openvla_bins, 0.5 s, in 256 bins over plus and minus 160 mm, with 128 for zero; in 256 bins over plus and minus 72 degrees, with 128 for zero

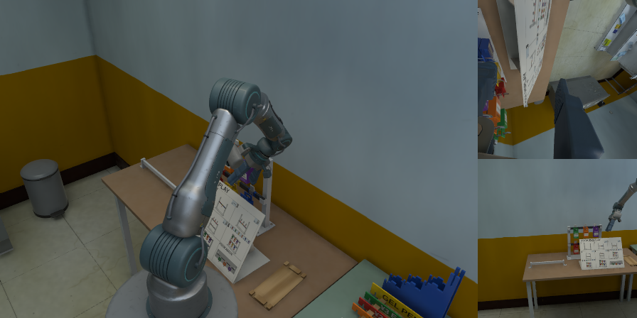R -24 79 1480, -63 62 46, -66 -13 -74, 90. Base. Camera 1240, 1 -84 -55

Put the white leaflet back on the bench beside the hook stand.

done
